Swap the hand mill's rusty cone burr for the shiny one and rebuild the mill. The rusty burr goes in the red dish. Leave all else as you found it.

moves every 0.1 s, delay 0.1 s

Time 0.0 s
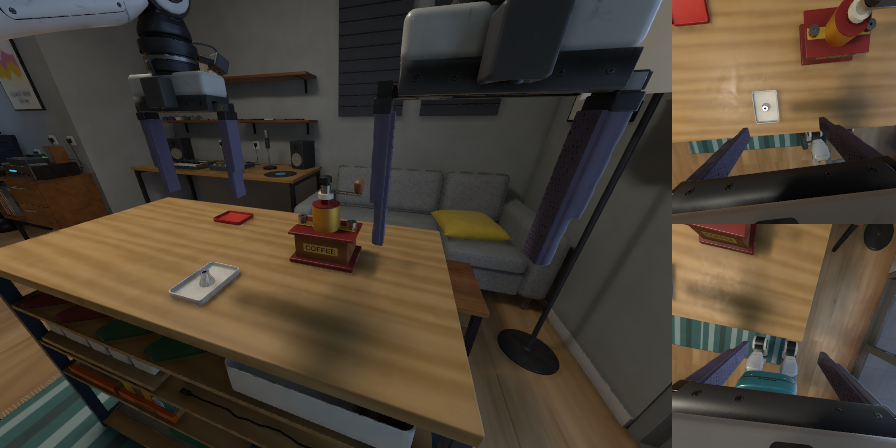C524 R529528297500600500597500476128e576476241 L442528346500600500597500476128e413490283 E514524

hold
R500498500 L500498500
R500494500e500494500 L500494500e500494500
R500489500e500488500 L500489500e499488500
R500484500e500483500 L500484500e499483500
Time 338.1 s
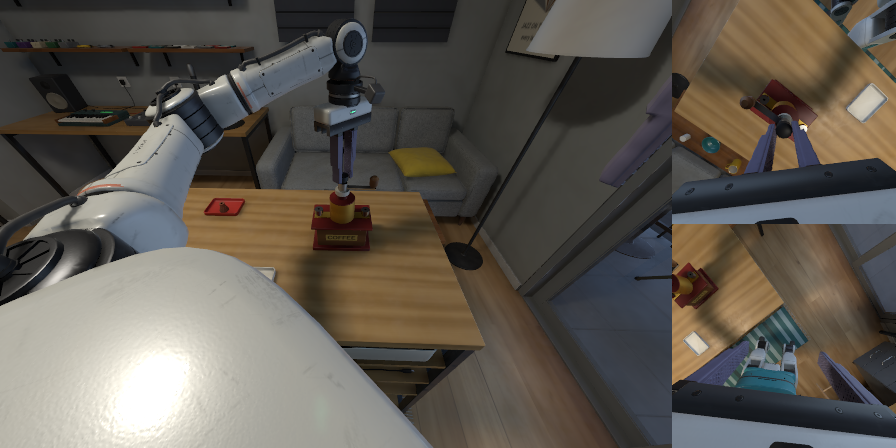C542 R563521274500600500569500427128e573470201 L504574375500600500416500445029e440530345 E547542

L500500500500560500500
L500500500500560500500
L500500500500559500500e501497500
L500500500500555500510
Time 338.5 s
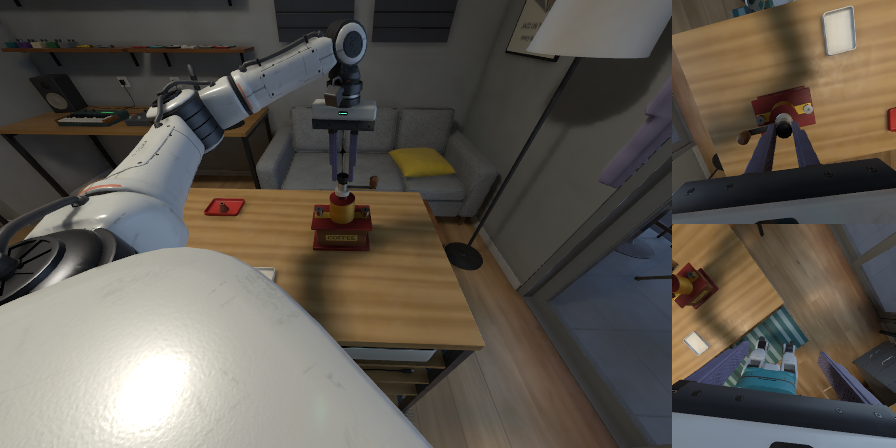C542 R563521274500600500569500427128e573470201 L504574375500600500405500532029e440530345 E547542

L500500500500534500506
L500500500500512500500
hold
L500501500500496500500
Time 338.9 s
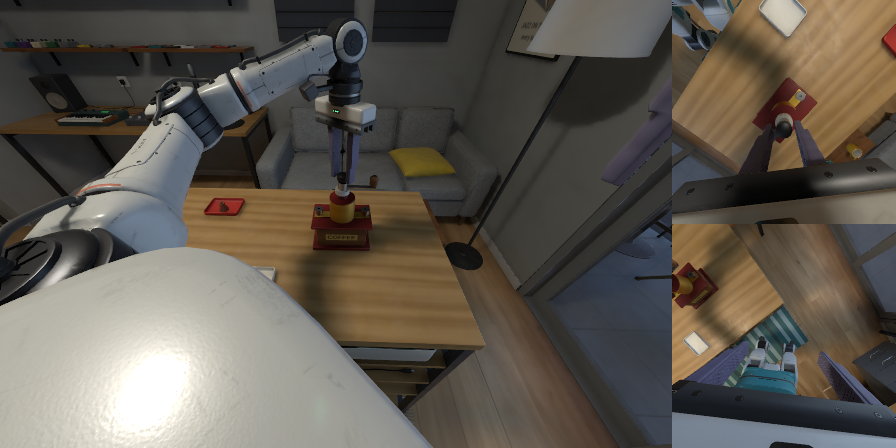C542 R563520274500600500569500428128e572470201 L504573375500600500426500568035e440530345 E547542

L500501500500475500500
L500500500500453500500
L500499500500443500500
L500500500500441500500e500497500
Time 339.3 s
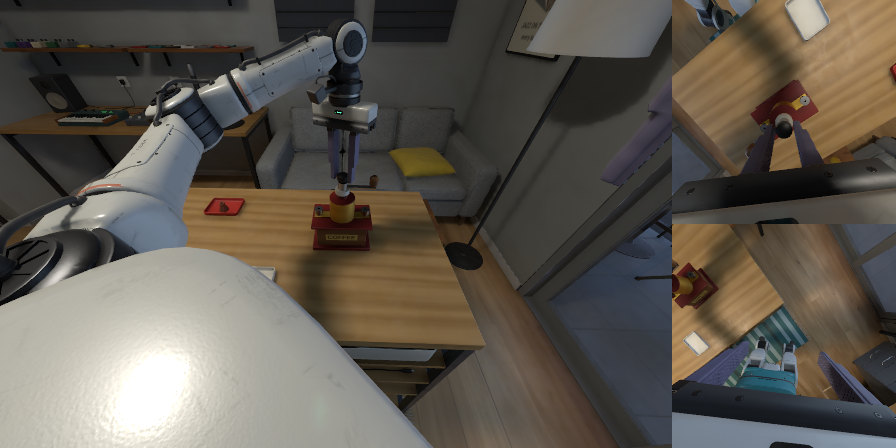C542 R563520274500600500569500427128e572470201 L504573375500600500404500526035e440530345 E547542

L500500500500441500500
L500500500500441500500
L500500500500440500500
L500500500500440500500e500499500
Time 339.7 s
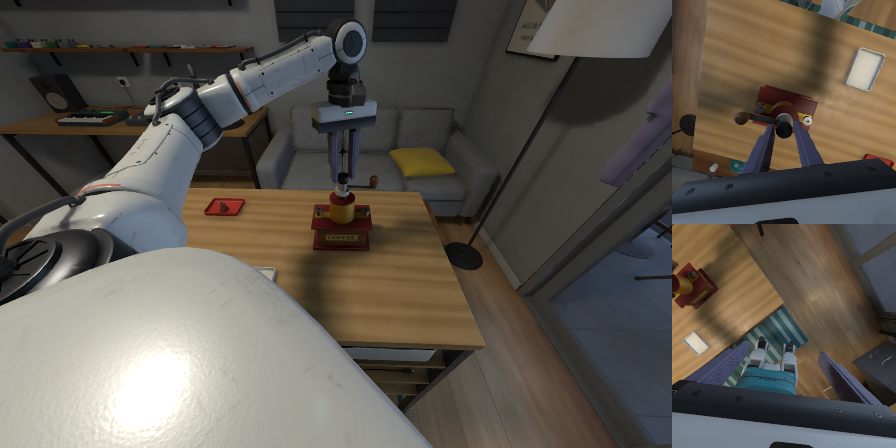C542 R563521274500600500569500427128e573470201 L504574375500600500419500441035e440530345 E547542

L500500500500441500500
L500500500500441500500
L500500500499441500500e501497500
L500500500499441500500
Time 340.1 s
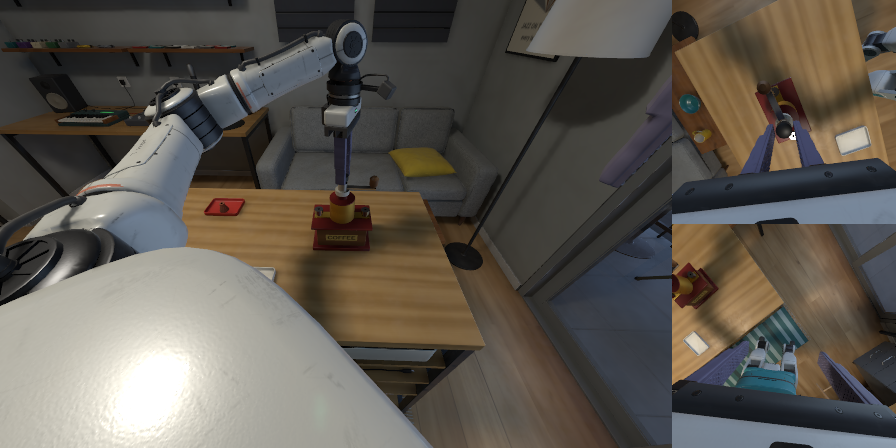C542 R563521274500600500569500427128e573470201 L504574375500600500496500400035e440530345 E547542

L500500500500441500500
L500500500500441500500
L500500500500441500500e500499500
L500500500500441500500
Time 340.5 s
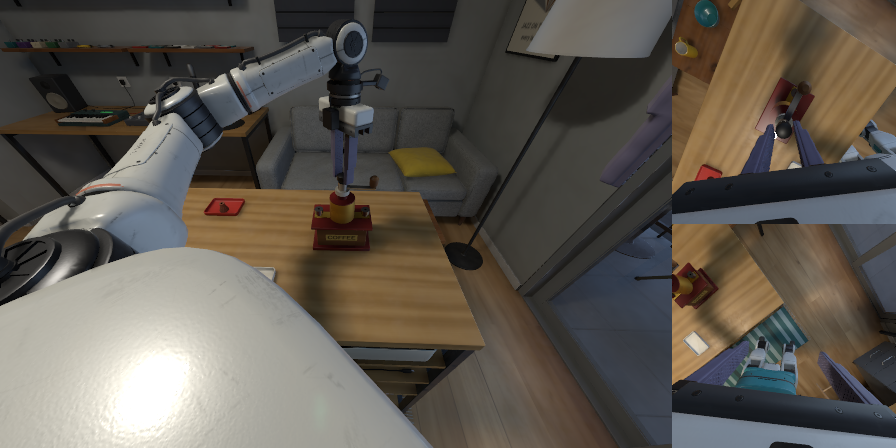C542 R563521274500600500569500427128e573470201 L504574375500600500575500434035e440529345 E547542

L500500500500441500500
L500500500500441500500e501497500
L500500500500441500500
L500499500500441500500
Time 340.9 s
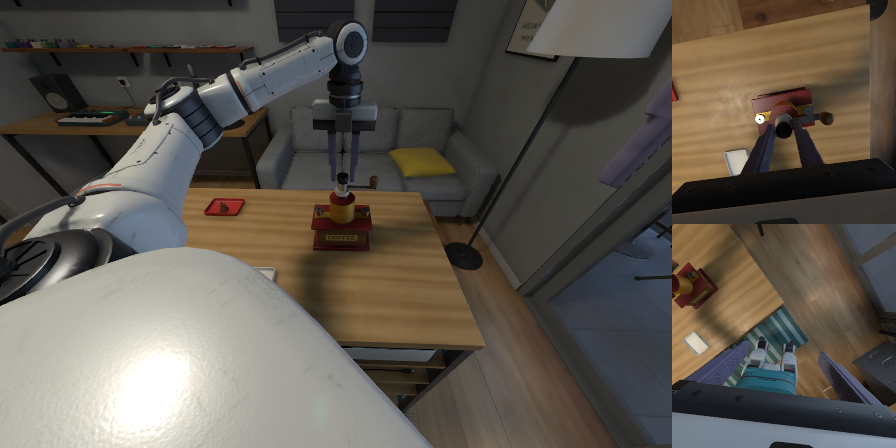C542 R563521274500600500569500427128e573470201 L504574375500600500598500518035e440529345 E547542

L500500500500440500500
L500501500500440500500e500499500
L500501500500441500500
L500500500500445499465
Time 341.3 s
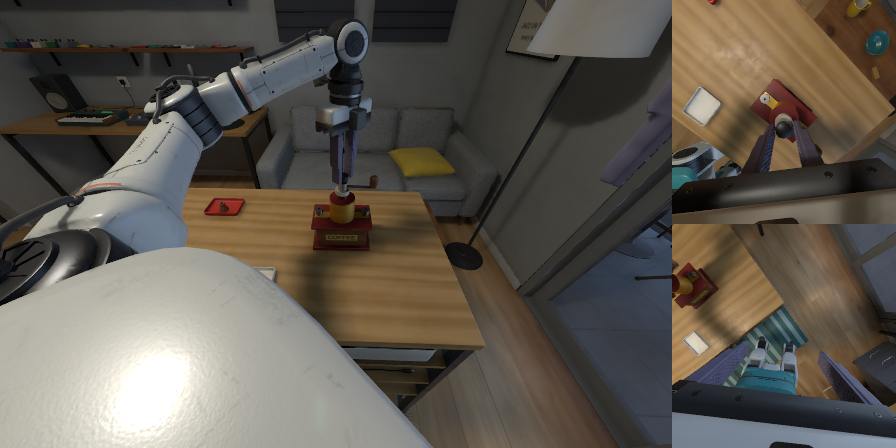C542 R563521274500600500569500428128e572470201 L504574375499600500547500588035e440529345 E547542

L500500500500466499500
L500500500500488500500
hold
hold
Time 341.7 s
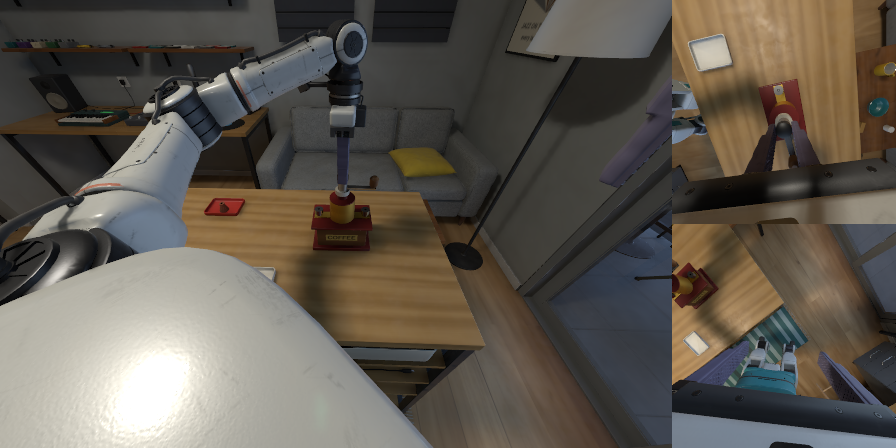C542 R563521274500600500569500427128e573470201 L504574375500600500507500600029e440529345 E547542

hold
L500500500500525500500e498498499
L500500500500550500500
L500500500500559500500
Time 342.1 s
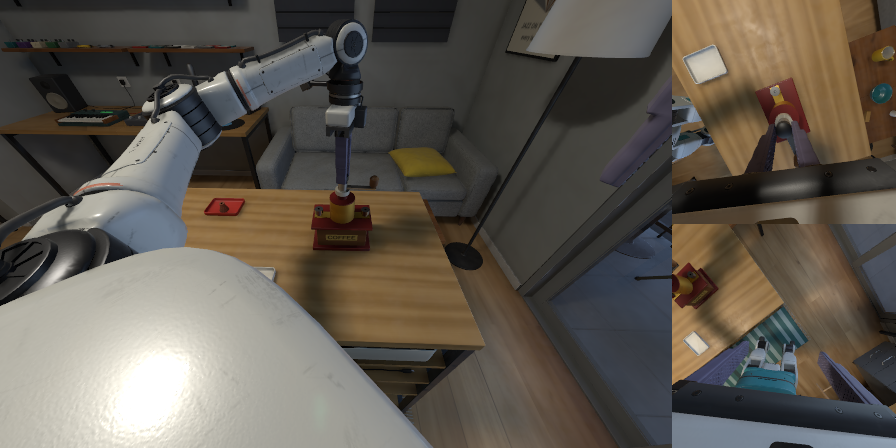C542 R563521274500600500569500427128e573470201 L504574375500600500543500590029e440529345 E547542

L500500500500559500500
L500500500500559500500e500499500
L500500501500559500500
L500500501500559500500
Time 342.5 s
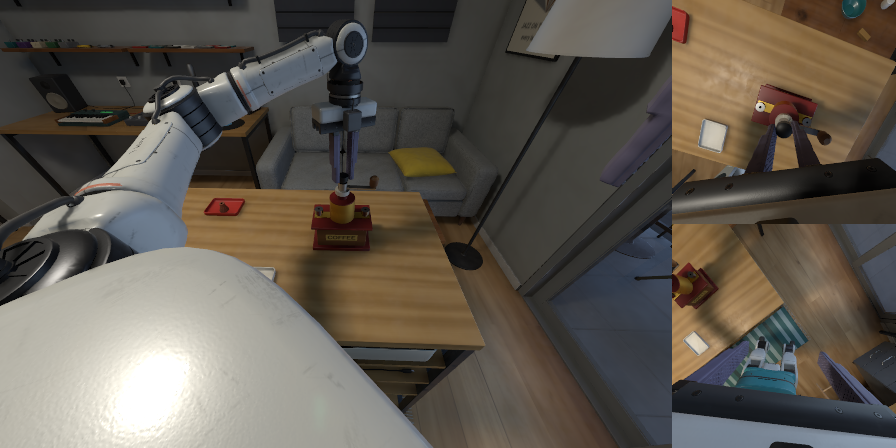C542 R563521274500600500569500428128e573470201 L504574375500600500597500523029e440529345 E547542

L500500501500559500500
L500500501500559500500e498498499
L500500501500559500500
L500500501500560500500
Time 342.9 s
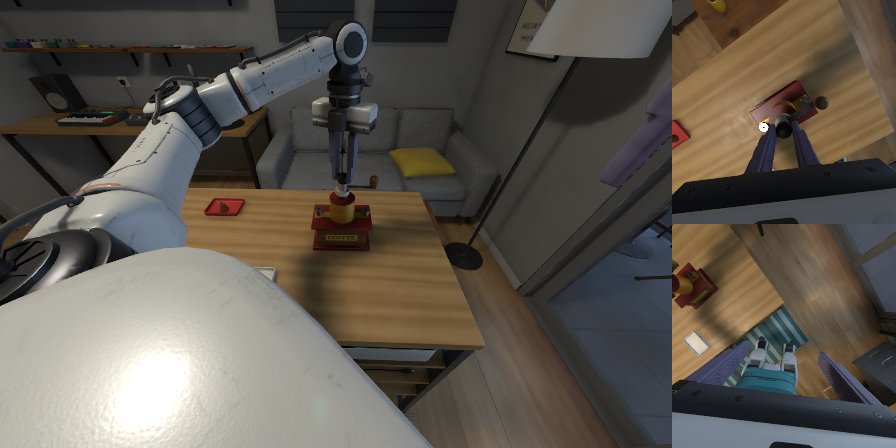C542 R563521274500600500569500427128e573470201 L504574375500600500579500439029e440529345 E547542

L501500501500560500500
L501500500500559500500
L501500500500559500500e498499499
L501500500500559500500
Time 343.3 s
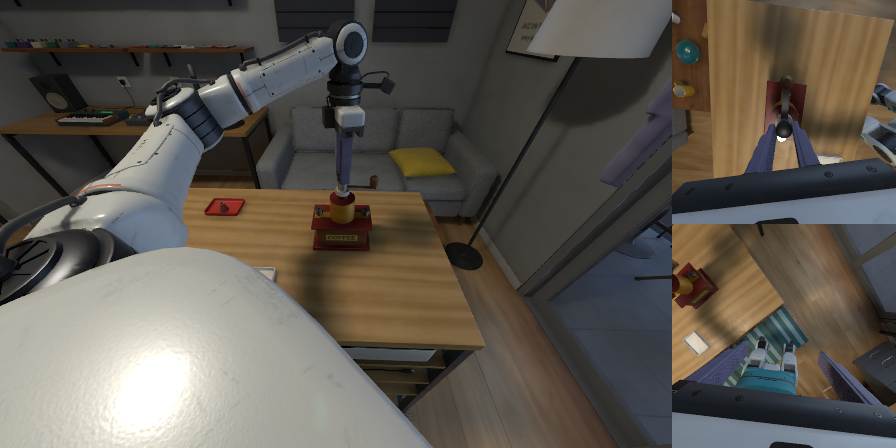C542 R563521274500600500569500427128e573470201 L504574375500600500501500400029e440530345 E547542

L501500500500559500500
L501500500500560500500
L501500500500560500500e500500500
L501500500500559500500
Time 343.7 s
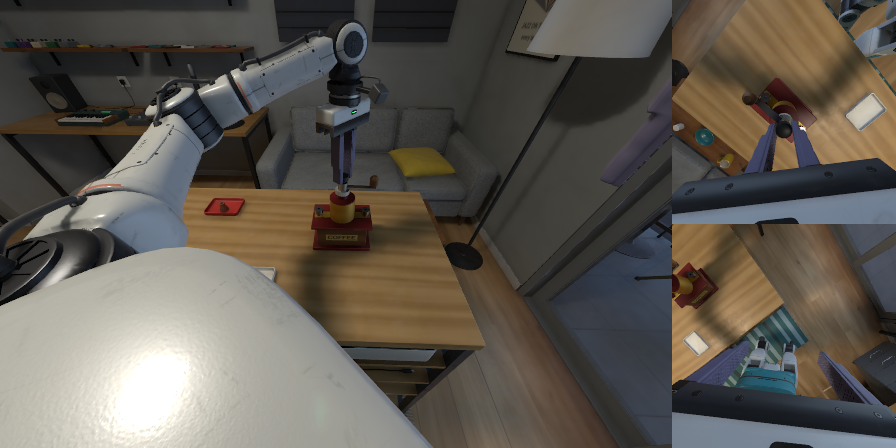C542 R563521274500600500569500427128e573470201 L504574375500600500423500437029e440530345 E547542

L500500500500559500500
L500500500500559500500e500499500
L500500500500559500500
L500500500500559500500
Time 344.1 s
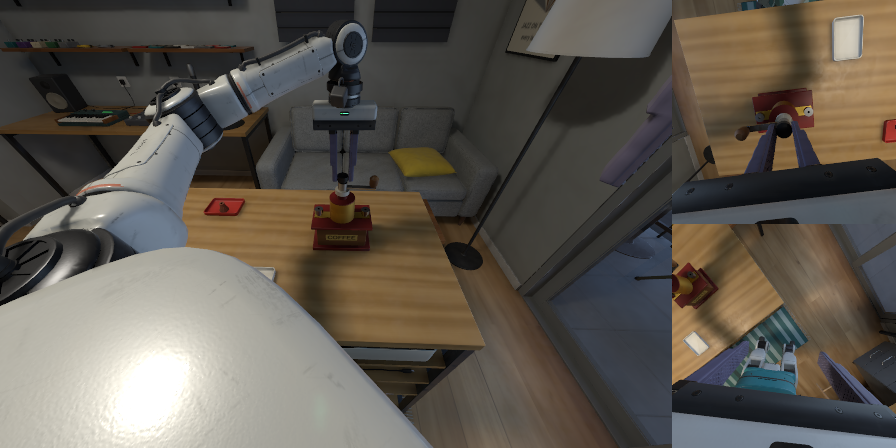C542 R563521274500600500569500427128e573470201 L504574375500600500402500521029e440530345 E547542

L500500500500555500510
L500500500500535500506
hold
hold
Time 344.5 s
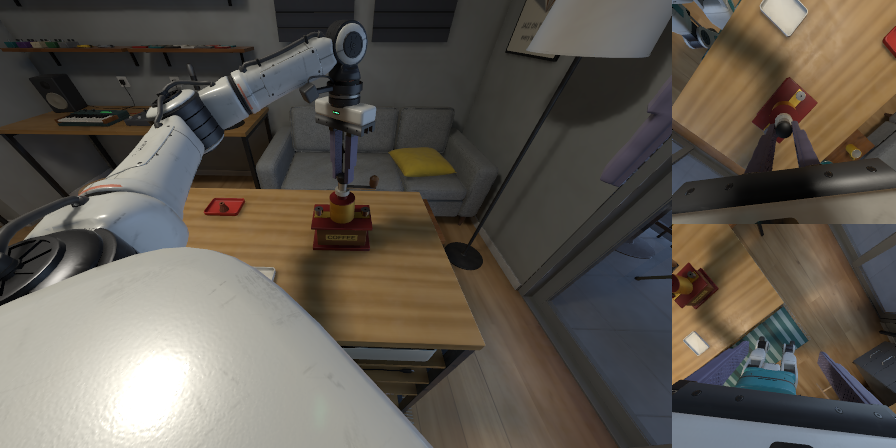C542 R563521274500600500569500427128e573470201 L504574375500600500426500568039e440531345 E547542

L500500500500496500500
L500500500500476500500e500497500
L500499500500454500500
L500499500500445500500
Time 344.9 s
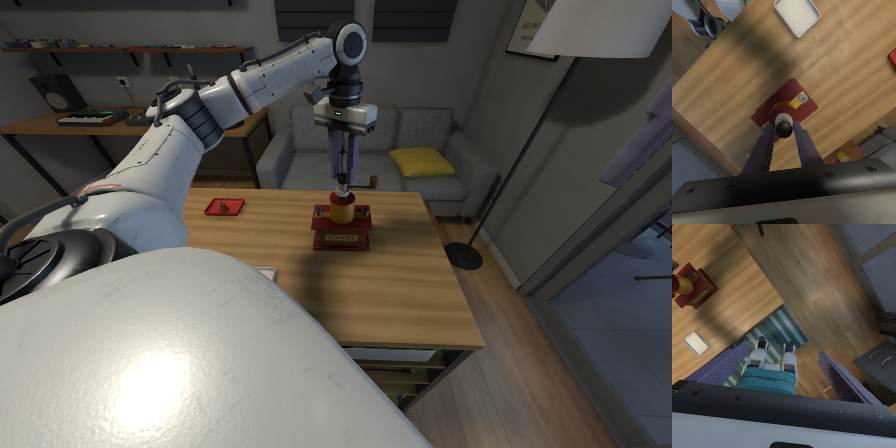C542 R563521274500600500569500427128e573470201 L504574375500600500407500537035e440530345 E547542

L500500500500443500500
L500501500500443500500e501496500
L500500500500443500500
L500499500500442500500
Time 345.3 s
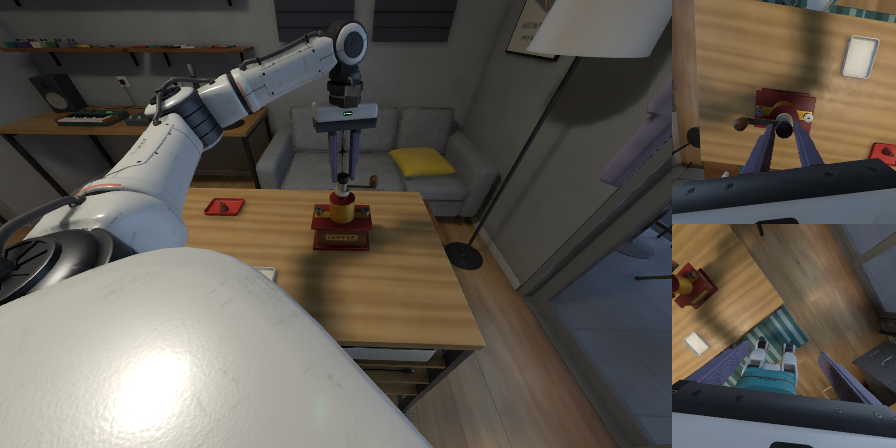C542 R563520274500600500569500427128e572470201 L504573375500600500411500454035e440529345 E547542

L500500500500443500500
L500501500500443500500
L500500500500443500500e500498500
L500500500500443500500
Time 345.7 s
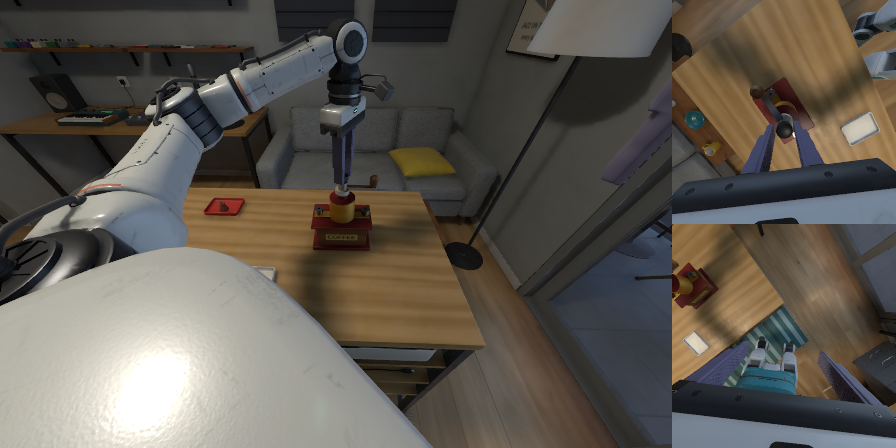C542 R563520274500600500569500428128e572470201 L504574375500600500478500403035e440530345 E547542

L500500500500443500500
L500500500500443500500
L500500500500442500500e498497499
L500500500500442500500
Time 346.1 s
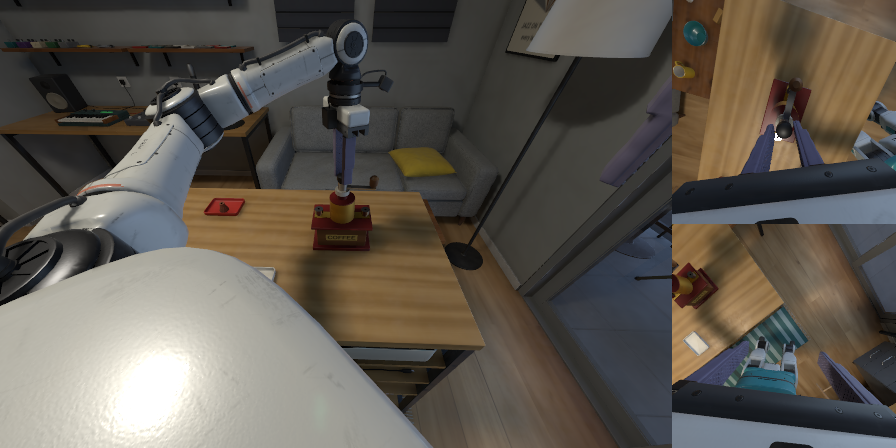C542 R563521274500600500569500427128e573470201 L504574375500600500560500420035e440529345 E547542

L500500500500443500500
L500500500500443500500
L500500500500443500500
L500500500500443499500e497499499
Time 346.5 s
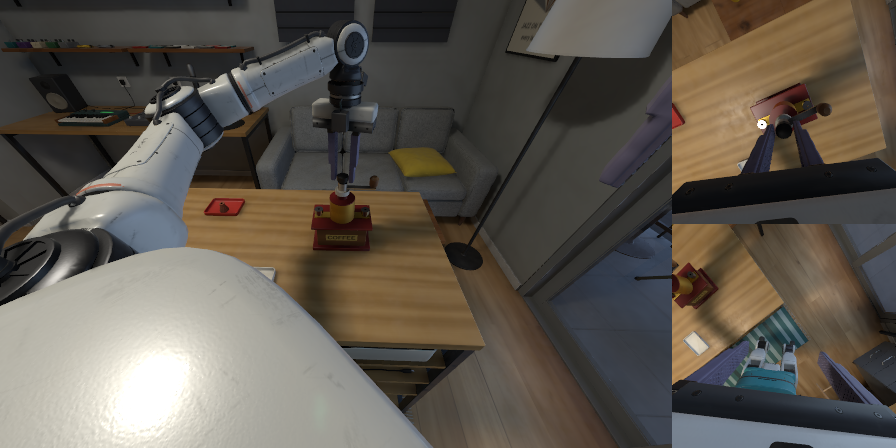C542 R563521274500600500569500427128e573470201 L504574375499600500600501494035e440530345 E547542

L500500500500443499500
L500499500500443500500
L500500500500447500465
L500500500500467500500e498497499
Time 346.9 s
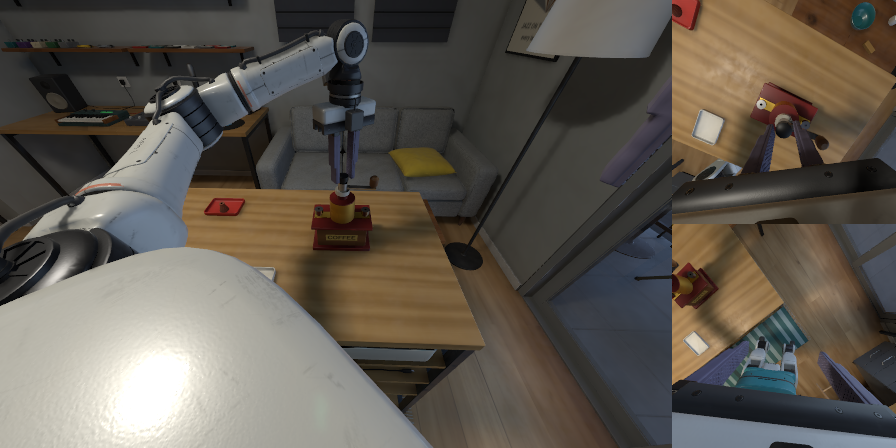C542 R563521274500600500569500427128e573470201 L504574375500600500571500570035e440529345 E547542

L500500500500488500500
hold
L500500500500504500500
L500500500500524500500
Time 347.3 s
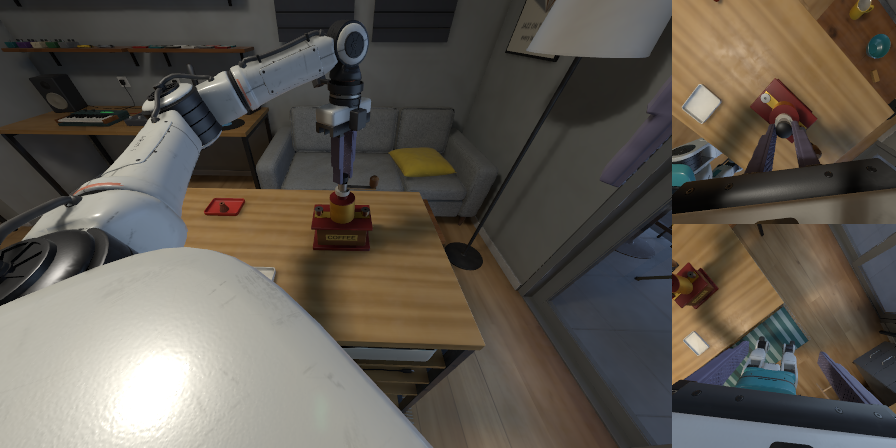C542 R563521274500600500569500427128e573470201 L504574375500600500565500576029e440529345 E547542

L500500500500545500500
L500500500500554500500
L500500500500556500500
L500500500500557500500e500498500
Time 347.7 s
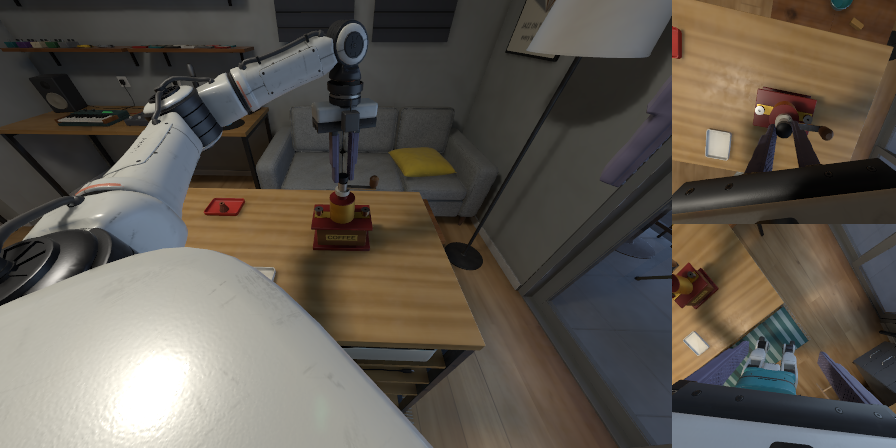C542 R563521274500600500569500427128e573470201 L504574375500600500599500511029e440530345 E547542

L500500500500556500500
L500500500500556500500
L500500500500556500500
L500500500500556500500
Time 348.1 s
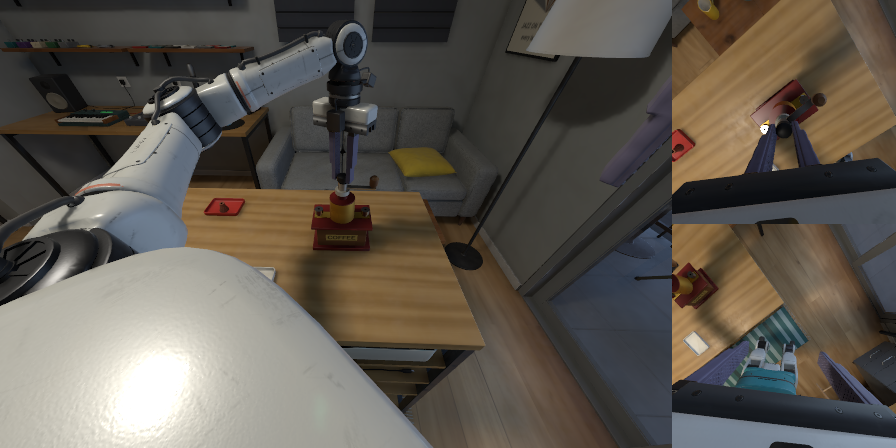C542 R563521274500600500569500427128e573470201 L504574375500600500574500433029e439530345 E547542

L500500500500556500500e500499500
L500500500500557500500
L500500500500557500500
L500500500500556500500
